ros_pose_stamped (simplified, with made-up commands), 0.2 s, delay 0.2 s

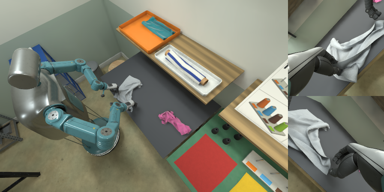R 464 -267 47, 2 0 -100, 100 9 2, 27, tips 15 26 124, 21 68 125, 4 68 125. L 447 -29 38, 5 0 -100, -100 9 -5, 0, tips 14 -43 124, 22 -54 126, 4 -48 126. Base. Camera 367 -798 1073, 21 47 -86, 79 -59 -13
right_pose: {position: {x: 0.4640, y: -0.2671, z: 0.0470}, orientation: {x: 0.674, y: 0.739, z: 0.008, w: 0.008}}
right_gripper: {position: 0.0267}
right_thumb: {thumb_x: 0.0151, thumb_y: 0.0260, thumb_z: 0.1244}
right_index: {index_x: 0.0212, index_y: 0.0679, index_z: 0.1250}
right_middle: {middle_x: 0.0038, middle_y: 0.0676, middle_z: 0.1253}
left_pose: {position: {x: 0.4467, y: -0.0293, z: 0.0383}, orientation: {x: -0.675, y: 0.737, z: -0.017, w: 0.017}}
left_gripper: {position: 0.0000}
left_thumb: {thumb_x: 0.0138, thumb_y: -0.0429, thumb_z: 0.1244}
left_index: {index_x: 0.0216, index_y: -0.0537, index_z: 0.1264}
left_middle: {middle_x: 0.0037, middle_y: -0.0480, middle_z: 0.1258}
base: {forward: 0.0000, left: 0.0000, turn_left: 0.000}

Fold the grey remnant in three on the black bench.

right_pose: {position: {x: 0.4637, y: -0.2659, z: 0.0481}, orientation: {x: 0.673, y: 0.739, z: 0.008, w: 0.008}}
right_gripper: {position: 0.0211}
right_thumb: {thumb_x: 0.0151, thumb_y: 0.0310, thumb_z: 0.1244}
right_index: {index_x: 0.0212, index_y: 0.0649, index_z: 0.1250}
right_middle: {middle_x: 0.0037, middle_y: 0.0626, middle_z: 0.1253}
left_thumb: {thumb_x: 0.0199, thumb_y: -0.0789, thumb_z: 0.1046}
left_index: {index_x: 0.0188, index_y: -0.0273, index_z: 0.1131}
left_middle: {middle_x: 0.0052, middle_y: -0.0353, middle_z: 0.1182}
